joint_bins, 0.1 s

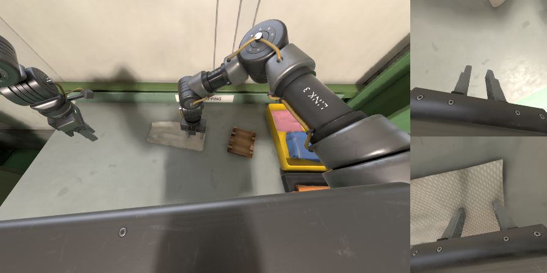R joints 97 -9 -127 84 -53 10 18, 493 12 14, 0 -1 -100, -23 -97 1, 54. L joints 123 56 -126 123 -74 12 -85, 428 386 182, 0 0 -100, -84 -54 0, 29. Torso joints 722. Base. Head -5 58. Camera 118 -6 604, 53 -5 -85, -9 -100 0

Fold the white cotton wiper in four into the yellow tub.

128 129 128 129 128 127 128 117 128 128 128 128 128 128 128 67 128 128 128 128 128 128
